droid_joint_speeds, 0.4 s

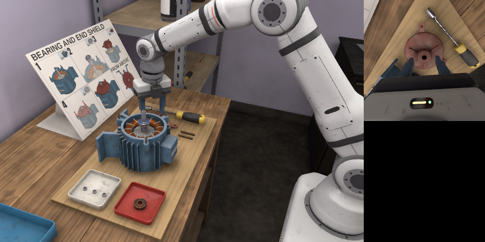R joints 5 37 86 0 58 30, 658 -56 73, -1 0 -100, -58 -81 1, 56. Torso joints 395. Camera 227 622 602, 35 -74 -57, -89 -46 5

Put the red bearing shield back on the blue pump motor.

[0.00, 0.07, 0.03, 0.00, -0.10, 0.00, 0.49, 0.000]
